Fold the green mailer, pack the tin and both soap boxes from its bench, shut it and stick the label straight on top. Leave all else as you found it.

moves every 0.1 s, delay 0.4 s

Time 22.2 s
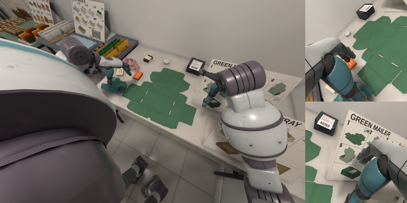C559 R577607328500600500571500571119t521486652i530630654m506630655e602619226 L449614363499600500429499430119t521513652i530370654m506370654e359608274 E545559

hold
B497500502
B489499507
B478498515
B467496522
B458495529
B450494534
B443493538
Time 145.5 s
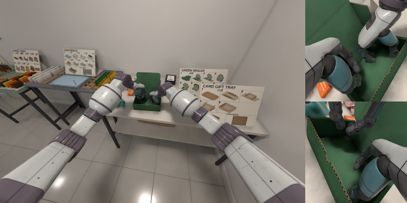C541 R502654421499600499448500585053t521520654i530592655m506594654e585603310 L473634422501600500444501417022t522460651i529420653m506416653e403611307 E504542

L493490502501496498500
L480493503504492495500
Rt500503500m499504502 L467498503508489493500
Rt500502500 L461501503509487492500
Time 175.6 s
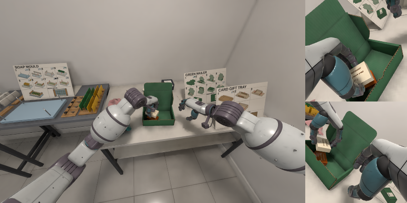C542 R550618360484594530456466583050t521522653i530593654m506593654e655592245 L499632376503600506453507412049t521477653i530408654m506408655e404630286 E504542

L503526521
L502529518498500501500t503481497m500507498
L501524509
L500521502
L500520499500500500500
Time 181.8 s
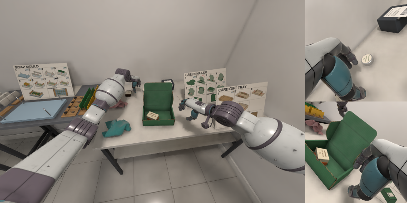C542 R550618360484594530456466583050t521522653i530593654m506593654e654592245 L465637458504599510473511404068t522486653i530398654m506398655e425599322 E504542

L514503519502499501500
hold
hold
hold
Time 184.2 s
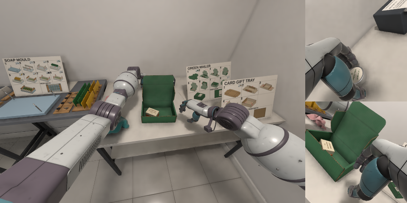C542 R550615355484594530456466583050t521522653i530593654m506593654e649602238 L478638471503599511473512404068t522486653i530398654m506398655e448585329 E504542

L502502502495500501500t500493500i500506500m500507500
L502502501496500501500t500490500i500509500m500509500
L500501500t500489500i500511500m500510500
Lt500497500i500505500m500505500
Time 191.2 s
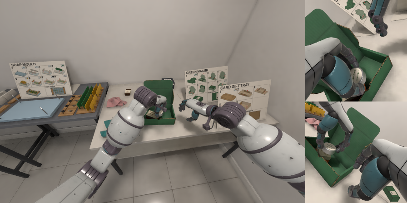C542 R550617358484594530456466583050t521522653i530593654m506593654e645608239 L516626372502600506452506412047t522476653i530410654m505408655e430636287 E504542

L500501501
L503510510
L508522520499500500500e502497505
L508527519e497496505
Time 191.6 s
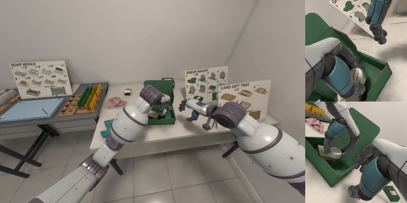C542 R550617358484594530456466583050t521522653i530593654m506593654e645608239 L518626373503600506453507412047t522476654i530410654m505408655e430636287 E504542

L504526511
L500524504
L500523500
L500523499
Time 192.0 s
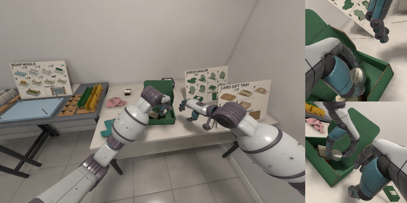C542 R550617358484594530456466583050t521522653i530593654m506593654e645608239 L520632378503600505453506412047t522476654i530410654m505408655e430635288 E504542

L500524500
L500517501
L500507500
hold
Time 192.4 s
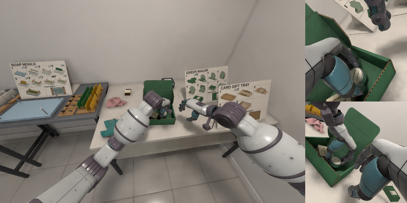C542 R550617358484594530456466583050t521522653i530593654m506593654e645608239 L521643380503600505453506412047t522476654i530410654m505408655e429637284 E504542

hold
Lt501483497i499510498m501507498
Lt501492499i500505499m500503499
Lt500501500i501500500m499500500
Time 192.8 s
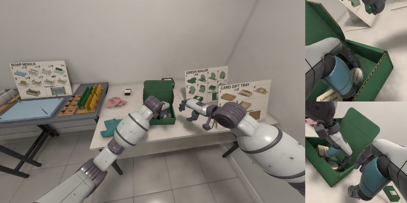C542 R550617358484594530456466583050t521522653i530593654m506593654e645608239 L520648380503600505453506412047t522476653i530410654m505408655e428638283 E504542

Li500499500m500499500
hold
Lt500501500i500499500m500499500
Lt500502500i500498500m500498500
Lt500504500i500495500m500495500
Li500496500m500496500
Lt500502500i500498500m500499500
Lt500500499
Lt500499500
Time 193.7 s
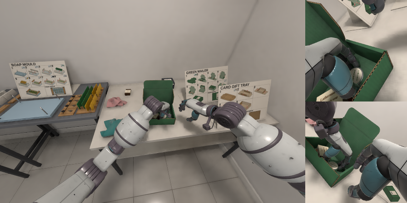C542 R550617358484594530456466583050t521522653i530593654m506593654e645608239 L520648380503600505453506412053t522479654i530407654m505405655e428638282 E504542

Lt500499500
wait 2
R495486496502508500500 L500478499t500498500i500502500m500503499
R491472493505515501500 L499456497t500494500i500506500m500507499
R487464495507517502500 L493449491499498500500t500491500i500509500m500510500
R484463500509516502500 L486456483498495500500t500489500i500510500m500506500
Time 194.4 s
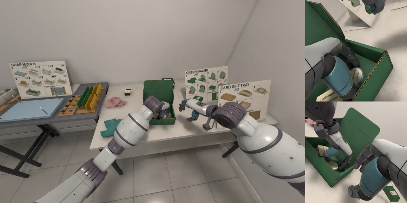C542 R550617358484594530456466583050t521522653i530593654m506593654e645608239 L520648380503600505453506412057t522481653i530404654m505403655e428638282 E504542

R480462512513511503500 L478468474497492498500t500496500i500505500m500505500
R477463523516506503500 L469480469496490497500t500497500i500503500m500504500
R475464528517502503500 L459489471495488496500i500502500m500501500e478509479
R474465531518501503500 L452495477495488495500t501489498i499508499m501503499
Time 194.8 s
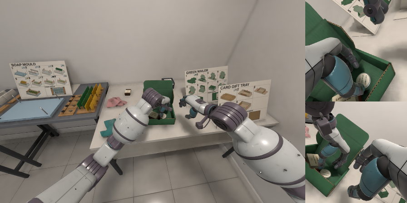C542 R545603357489590542477457587050t521522653i530593654m506593654e635618243 L517629376503600505456506410039t522472653i530413655m505412655e429635288 E504542

R474466532519500503500 L449500484495489494500t500498500i500501500m500501500
R475467532519500504500 L448504490495489494500
R476467533518500504500 L449509502496491494500
R477470535517500503500e465510522 L454513511497494495500
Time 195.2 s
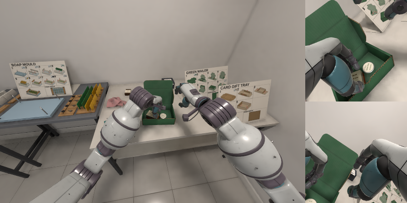C542 R535587369487577563484436575050t521522653i530593654m506593654e620627254 L501623364510600501472503404030t522467653i530418654m506415654e420639278 E504542

R481477542514500502500e469504524 L471510510499497497500
R487485549510500502500e473499527 L490505504
R494492553
R498498550
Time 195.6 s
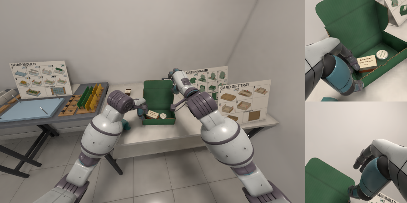C542 R525572384484558580488419557050t521522653i530593654m506593654e605632264 L480626363519598497485500401030t522467653i530417654m505416654e409641267 E504542

R499499531
R499500511
hold
R500499499501500500500
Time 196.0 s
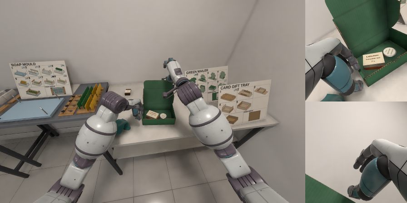C542 R521568406483551584489414550050t521522653i530593654m506593654e596629276 L478627364520598497485500401031t522467653i530417654m505416654e407641265 E504542

hold
R500502501 L500501501
R501508504 L501509502
R501514506 L502515502
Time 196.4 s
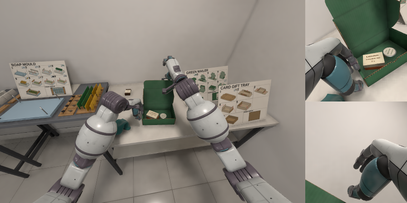C542 R521567409483550585489414549050t521522653i530593654m506593654e595629278 L478627364520598497485500401031t522467653i530417654m505416654e408642266 E504542

R501511505 L501512501
hold
hold
L500500500
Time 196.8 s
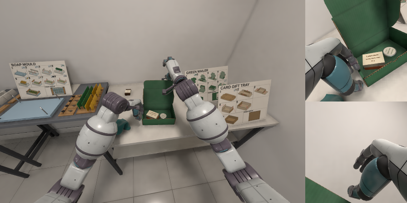C542 R521571410483550585489414549050t521522653i530593654m506593654e594630276 L478630365520598497485500401031t522467653i530417654m505416654e408642264 E504542

L500501500
L500507500
L500513500
L500514500499500500500
L500516499i499498501
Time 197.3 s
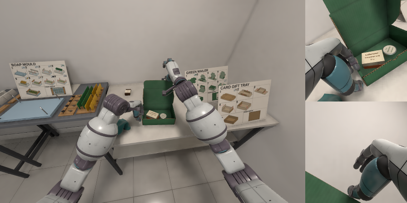C542 R521572411483550585489413549050t521522653i530593654m506593654e594630276 L478632365520598497485500401031t522467653i530417654m505416654e408642263 E504542

L501518499
L501519499i499497501
Li499497502
L500519499i499496502
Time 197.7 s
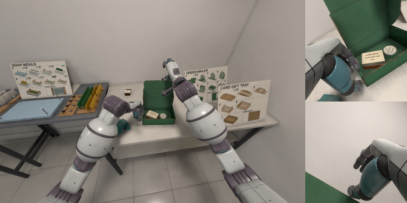C541 R521571411483550585489413549050t521522653i530593654m506593654e594630277 L478633366521598500486503401030t522467653i530418654m505416654e407643262 E504542

hold
hold
R500503495 L500520500i499495503
R500505486 L500521500
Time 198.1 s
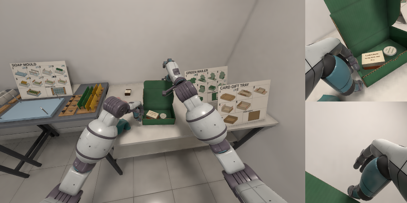C541 R521571411483550585489413549050t521522653i530593654m506593654e594630277 L478633366522598501486504401030t522468653i530418654m505416654e407644261 E504542

R501505481502500500500e504509483 Li499494503
R501505480504500501500e502512479 L500522499i500493502
R501506479506500501500 Li500493502
R501507479508500502500t500497501 Li499493502
R500510479510500502500
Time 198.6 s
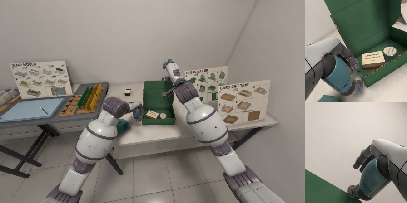C541 R522572406483550585489413548048t521524653i530593654m506593654e595633272 L478633366522598502486505401030t522468653i530419654m505416654e407644261 E504542

R500513480512500502500t500495501 Li499492502
R500516482512500503500
R500519485511500503500t500492501
R500516493507500501500t500489501 Li499492502
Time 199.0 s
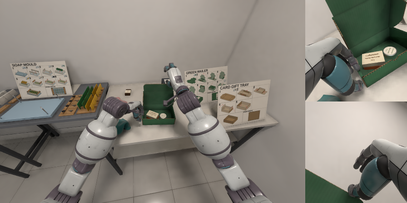C541 R522573395481540590492408539046t521526653i530593654m506593654e592641259 L478633366522597502486505401030t522468653i530418655m505416654e407644261 E504542

Rt501485501
R499509508t501482501
Rt501480501
R499510508t501478501 Li500493502
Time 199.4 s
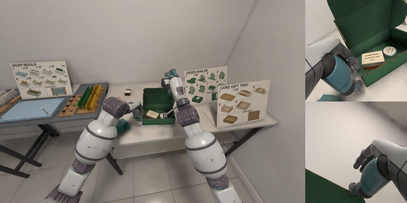C541 R523576386480524595495403523039t520533652i530593654m506593654e580651243 L478633366522597502486505401031t522468653i530417655m505416654e407644261 E504542

R499515508501501501500t501476501
R499520508502501501500t502475501
R499524506503500501500t502473502
R499521504504500501500t502477501 L501523503
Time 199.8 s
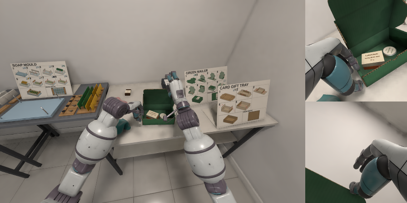C541 R523576385480523595494403522040t521532652i530593654m506593654e580651243 L478633366522598502486505401031t522468653i530416655m505416654e407644261 E504542

R499512502
Rt501495500 L500523501i499491502
Rt501500500
R500505505t500504500 Li499490502
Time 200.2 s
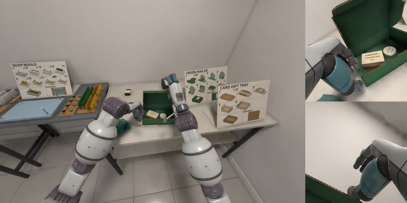C541 R523581385480519596495402519059t521513654i530593654m506593654e571654236 L478632366522598502486505401031t522468653i530417655m505416654e407644261 E504542

Rt500506500
Rt500507500
Rt499506500
Rt499505500 Li499490502
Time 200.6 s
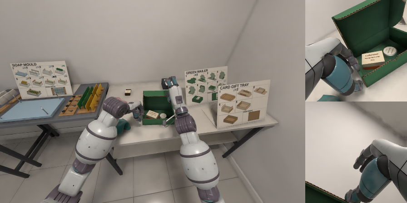C541 R523582384480517596496402517063t522509654i530593654m506593654e569654235 L478633366522597502486505401030t522468653i530418654m505416654e407644261 E504542

Rt499503500
Rt499502500 Li499489503
hold
hold
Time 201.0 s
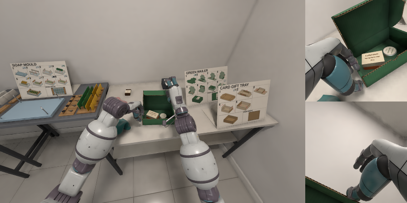C541 R523583384480517596496402517052t522520654i530593654m506593654e569654234 L478633366522597502485505401031t522468653i530417654m505416654e407644261 E504542

Rt500498500
Li499488503
R500508502499500500500t499497500
R499516497498500500500t499496500
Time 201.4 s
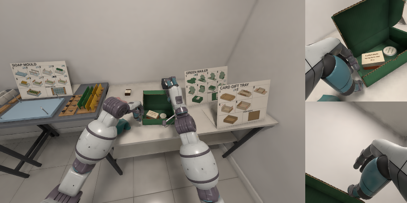C541 R523583384480517596496402517048t522525653i530593654m506593654e568655234 L478633366522598502485505401031t522468653i530417654m505416654e407644261 E504542

R499521496495500499500t499495500
R499521500491500498500
R499517505486500497500t500495500 Li499487502
R500511507484500497500e557482524
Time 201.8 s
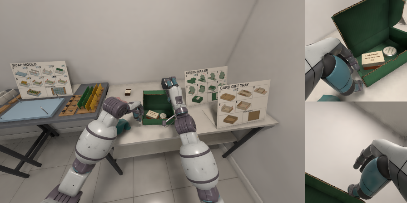C541 R523584384480518596496402518047t522526653i530593654m506593654e568655232 L478633366522597502485505401031t522468653i530418654m505416654e407644261 E504542

R500508507483500497500t500494500e555477530
R499508506482500497500e546476532
R499507506482500496500t499493501e537477533
R499507506482499496500t499493501 Li500487503
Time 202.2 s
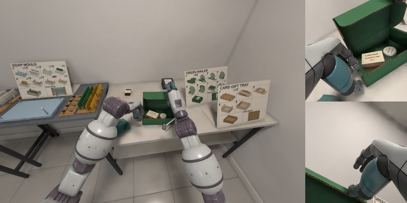C541 R522591382481533592493406532048t521525653i530593654m506593654e584651236 L478633366522597502485505401031t522468653i530417655m505416654e407644261 E504542

R499507506486499497500t499493501
R499505505493500498500
R499504504
hold
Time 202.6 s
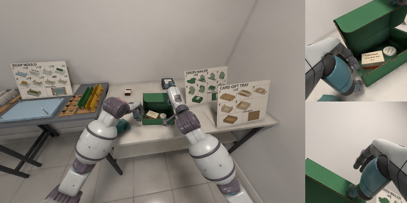C541 R522594383484556581489417555048t522524653i530593654m506593654e600641250 L478633366522598502485505401031t522468653i530417654m505416654e407644261 E504542

Rt498495500
R500504505496500499500
R499506506489500498500
R499508507485500497500t499496501 Li499486502
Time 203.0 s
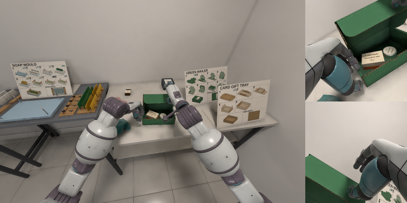C541 R522596383485564575487423563050t522522653i530593654m506593654e602639253 L478633366522598502485505401031t522468653i530417655m505416654e407644261 E504542

R499509508483500497500t499497501
R498510507482500497500e504482531
R498509506482500497500t500498500
R499510505483500496500t500499500
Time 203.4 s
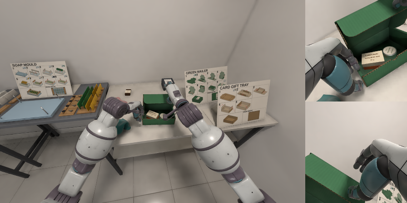C541 R522597383486572568485430570051t521521653i530593654m506593654e604635260 L478633366522598502485505401031t522468653i530417655m505416654e407644261 E504542

R498511505483500496500t501500500 Li499486503
R499511505482500497500t501501500
R499513505482500497500t501504499i500497500
R499513505482500497500t501509499i500494500m500498500
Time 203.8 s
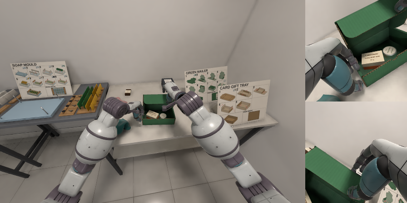C541 R521600383491587548482451586052t520520654i530593654m506593654e604628273 L478633366522598502485505401031t522468653i530416654m505416654e407644261 E504542

R499514504482500496500t501510499
R499511503486500497500t501510499i500493499m500498500
R499508503t500511499i500492499 L500523502
Rt500511499
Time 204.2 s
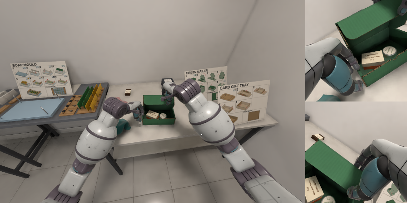C541 R521605382495597524480475595053t521520653i530595655m506593654e600623284 L478633366522598502485505401031t522468653i530416654m505416654e407644261 E504542

R499507504t500510499i500494500
Rt500509499m500499500
R499507504t500513498i500492499
R500507502500499500500t500517497i500490498m500497499
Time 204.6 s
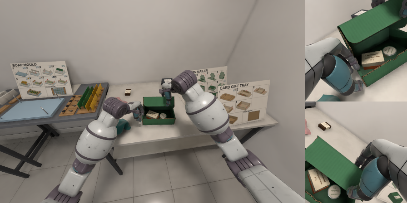C541 R521607381498600510480490598053t522520654i529594655m506592654e598620288 L478633366522598502485505401031t522468653i530416655m505416654e407644261 E504542

R500507500 Li500487503
R501507499501500500500
R501510498504500500500i500489499
R501514497507500501500
R501517496510499502500 Li499486502
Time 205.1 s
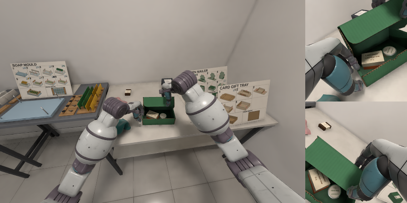C541 R521607381498599511480489597053t522520653i529595654m505592654e599621287 L478633366522597502485505401031t522468653i530416655m505416654e407644261 E504542

R501518497511499502500
R501517499509500501500
R501515501506500501500e509508481
R501513503503500500500
